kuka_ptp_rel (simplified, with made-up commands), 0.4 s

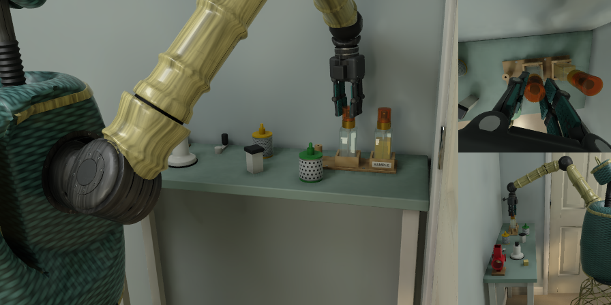R joints 144 18 11 87 -27 -60 17, 829 -313 168, 3 -4 -100, -9 -100 3, 32. Torso joints 532. Camera -430 -871 544, 74 58 -34, 60 -80 -7

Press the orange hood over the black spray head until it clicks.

PTP_REL {A1 -1.31, A2 1.30, A3 1.07, A4 -1.01, A5 0.37, A6 -1.37, A7 -0.58}
GRIP(22.1)
